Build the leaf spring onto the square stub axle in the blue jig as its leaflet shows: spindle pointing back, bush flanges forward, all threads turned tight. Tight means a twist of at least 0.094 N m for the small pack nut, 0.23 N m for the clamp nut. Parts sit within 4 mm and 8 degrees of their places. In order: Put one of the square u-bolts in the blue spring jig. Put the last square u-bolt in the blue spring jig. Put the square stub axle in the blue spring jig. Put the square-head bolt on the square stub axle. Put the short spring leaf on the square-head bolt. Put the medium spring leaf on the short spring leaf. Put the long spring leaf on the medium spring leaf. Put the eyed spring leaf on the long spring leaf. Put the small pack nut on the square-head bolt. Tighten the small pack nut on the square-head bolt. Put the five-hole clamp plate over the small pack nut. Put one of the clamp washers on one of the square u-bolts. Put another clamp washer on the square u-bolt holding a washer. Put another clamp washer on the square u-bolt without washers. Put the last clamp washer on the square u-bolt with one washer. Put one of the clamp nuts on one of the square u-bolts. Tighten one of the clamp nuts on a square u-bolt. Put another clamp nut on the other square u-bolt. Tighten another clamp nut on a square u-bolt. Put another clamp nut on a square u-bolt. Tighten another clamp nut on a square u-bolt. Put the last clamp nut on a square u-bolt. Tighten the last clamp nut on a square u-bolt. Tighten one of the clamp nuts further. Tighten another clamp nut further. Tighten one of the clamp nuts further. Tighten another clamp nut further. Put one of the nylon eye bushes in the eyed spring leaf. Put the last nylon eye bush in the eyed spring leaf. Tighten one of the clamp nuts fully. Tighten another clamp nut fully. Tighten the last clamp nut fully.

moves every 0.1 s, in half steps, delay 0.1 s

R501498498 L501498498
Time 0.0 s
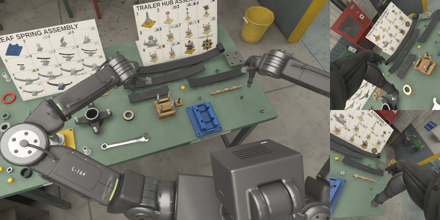C561 R584678388500600500508500600080t513490603i518589604m503590605r489590602l476588586e642631316 L478676377500600500492500400081t513510603i518411604m503410605r489410602l476412586e426628296

Lm500501500
Li498500500m500516499r500509501l500502501
Li496500500m500537488r500536496l502520506
Li496500500m501548468r502554473l505545497
Li497500500m502537463r502546457l506552474
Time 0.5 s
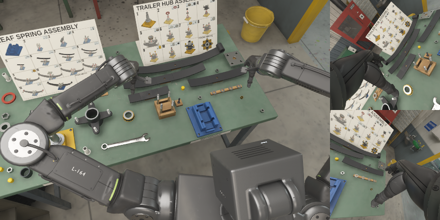C561 R584678388500600500508500600080t513490603i518589604m503590605r489590602l476588586e642631317 L478676377500600500492500400074t513510603i515411604m503437600r489432602l477423590e426628296

Lm502517472r502522461l504535460
Lr501504479
Lm500502494l500501487
Lm500500496r500500498l501500498
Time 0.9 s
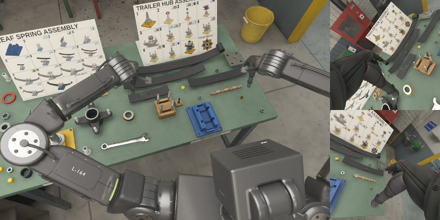C561 R584678388500600500508500600080t513490603i518589604m503590605r489590602l476588586e642631317 L478676377500600500492500400061t513511603i513411604m505463567r491467560l482468555e426628296

Lr500500497l500499498 B501497505
Lr500499497l500499497 B503488517
Lr500500498 B507476534
Lr500500499 B510465549
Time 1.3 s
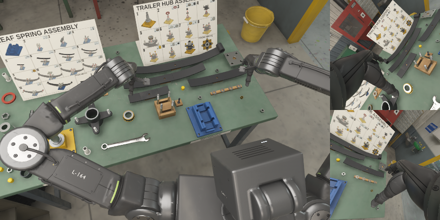C561 R582678390501600500505500600080t513490603i518589604m503590605r489590602l476588586e643631319 L476677375500600500495500400061t513511603i513411604m505463563r492466556l482467551e427628294

R511502499 B513458560
L507498498 B515453566
B515452567
B514456563
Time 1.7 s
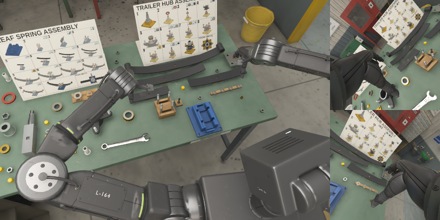C561 R576678400500600500486500599080t513490603i518589604m503590605r489590602l476588586e648631340 L475676366500600500513500401061t513511603i513411604m505463563r492467556l482467550e439628278

B512462555
B509470543
B505481528
B502492511
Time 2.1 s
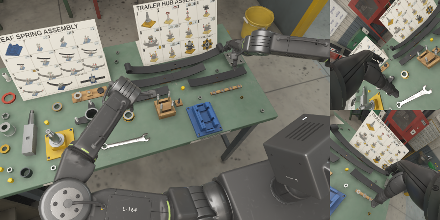C561 R569679407500600500472500596080t513490603i518589604m503590605r489590602l476588586e648631360 L474676358500600500528500404061t513511603i513411604m505463563r492467556l482467550e453629264

hold
hold
hold
hold
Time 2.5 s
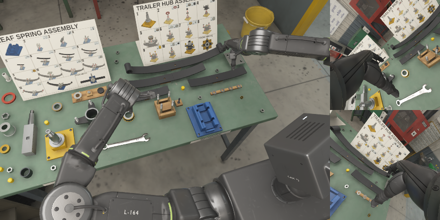C561 R567678407500600500471500596080t513490603i518589604m503590605r489590602l476588586e648631362 L473676357500600500529500404061t513511603i513411604m505463563r492467556l482467550e455629263

hold
hold
hold
hold
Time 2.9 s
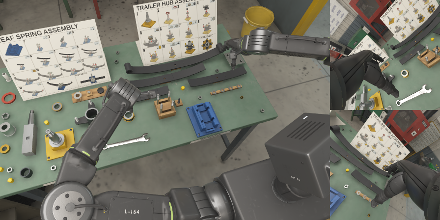C561 R568678407500600500471500596080t513490603i518589604m503590605r489590602l476588586e648631362 L473676357500600500529500404061t513511603i513411604m505463563r492467556l482467550e455628263

hold
L495498494
L487496489499498502500e500500492
L475494480501496503500e500502479
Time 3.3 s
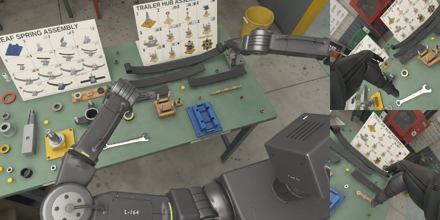C561 R568678407500600500471500596080t513490603i518589604m503590605r489590602l476588586e648631362 L472676357500600500529500404061t513511603i513411604m505463563r492467556l482467550e455629263

L465492472501492503500e501502469
L456494465501492503500e500508460
L450496459501492503500e499514456
L447500454502492501500e499522449
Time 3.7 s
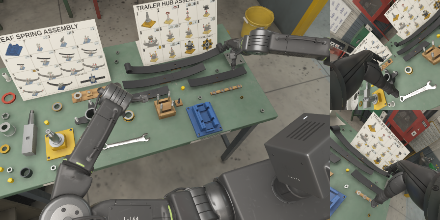C561 R568678407500600500471500596080t513490603i518589604m503590605r489590602l476588586e648631362 L467675353499600500532501405061t513511603i513411604m505463563r492467556l482467550e455630257

L449506450501492498500e498528447
L453512450501494496500e497538449
L460518454502498494500e496544453
L473524460502502494500e496550461
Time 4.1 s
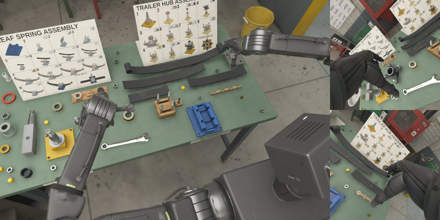C561 R568678407500600500471500596080t513490603i518589604m503590605r489590602l476588586e648631362 L456677344501600502537502407061t513511603i513411604m505463563r492467556l482467550e454636248

L485530468500506492500e493558470
L498534479500510492500e491562482
L511536491500516492500e488566492
L525536501502520494500e487564508
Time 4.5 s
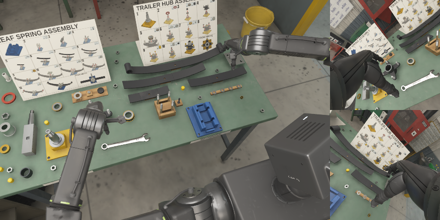C561 R568678407500600500471500596080t513490603i518589604m503590605r489590602l476588586e648631362 L453682339506600503533501406061t513511603i513411604m505463563r492467556l482467550e453645241

L534532513501524496500e484562518
L542526520501528498500e482554530
L548520526500530500500e484542537
L550514526499532502500e487532542
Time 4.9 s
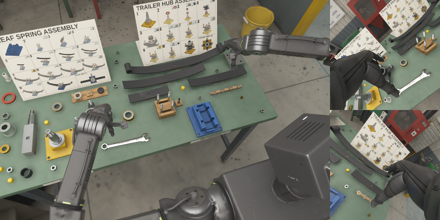C561 R568678407500600500471500596080t513490603i518589604m503590605r489590602l476588586e648631362 L458688341509600503521501402061t513511603i513411604m505463563r492467556l482467550e451656243

L548508526500530506500e489524543
L545504523500528508500e491518541
Re500498500 L541500521500526508500e492506537
L536498518500524508500e494502534
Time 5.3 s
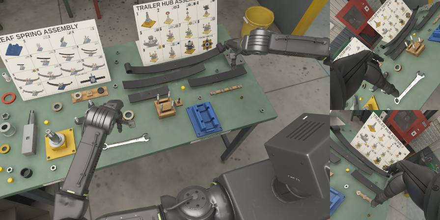C561 R568678407500600500471500596080t513490603i518589604m503590605r489590602l476588586e648631362 L467690346506600501500501400061t513511603i513411604m505463563r492467556l482467550e449660250

Re498500499 L529496515500520508500e495494530
L522498511500516508500
L517496507500510506500
L512498502499506504500
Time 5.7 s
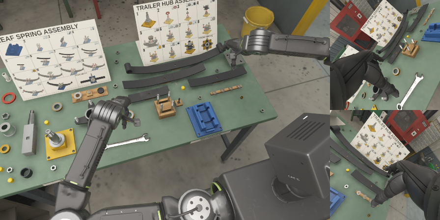C561 R568678407500600500471500596080t513490603i518589604m503590605r489590602l476588586e648630362 L471690349502600500489500401061t513511603i513411604m505463563r492467556l482467550e448660255

L506498500499504502500
hold
hold
L503498499
hold
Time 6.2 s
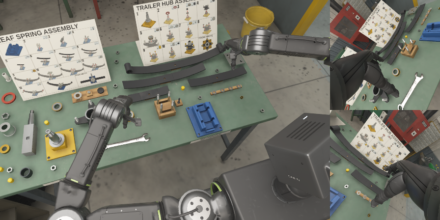C561 R568678407500600500471500596080t513490603i518589604m503590605r489590602l476588586e648630362 L472690350500600500486500401061t513511603i513411604m505463563r492467556l482467550e448660256

hold
hold
L505498497
L505496497
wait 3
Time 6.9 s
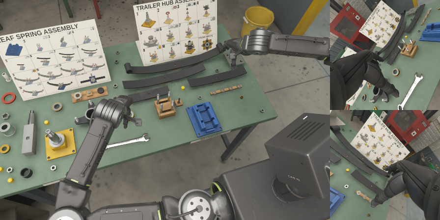C561 R568678407500600500471500596080t513490603i518589604m503590605r489590602l476588586e648630362 L473690349500600500486500401061t513511603i513411604m505463563r492467556l482467550e448660256

R525504493500494500500 L516508509500512500500t500498501i500502501
R550510487500488500500 L531518522500524500500t500495501i500504501
R584516480500482500500 L544526533500534500500
R606520477500476500500 L549530537500540500500t500495501i500504501
R620524471500472500500 L551532537502542501500t500483503i500514502m500500498r500499498l500500499
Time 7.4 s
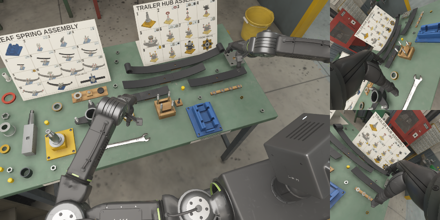C561 R574680405500600500465500594080t513490603i518589604m503590605r489590602l476588586e656633360 L476692353500600499474500403055t513507604i513417606m505463563r492467556l482467550e447660261

R627526469500470500500 L551532537502542501500t500499501i500499500m500500499r500499500l501500500
R630526468498470499500 L551532539502542501500t500489502i500509501m500500498r500500499l500500499
R630526468498470499500 L551532539500542500500t500508498i500489498m500500501r500500501l500500501e504500568
R621526469498472499500 L551532539500542500500t500496500i500502500m500501500r500500499l500500499e507500569
